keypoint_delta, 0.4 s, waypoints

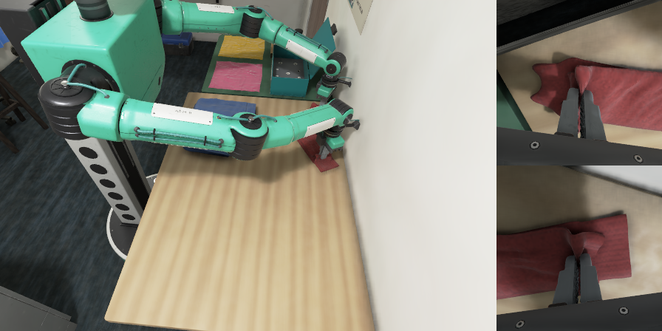R 310 779 699, -1 100 0, 35 0 -94, 4. L 349 765 968, 0 100 0, -54 0 -84, 4. Base. Camera 804, 2 77 63, 100 -3 0

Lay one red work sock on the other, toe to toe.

R499507503499500503502500495 L494516490498500497503500505 B500500500
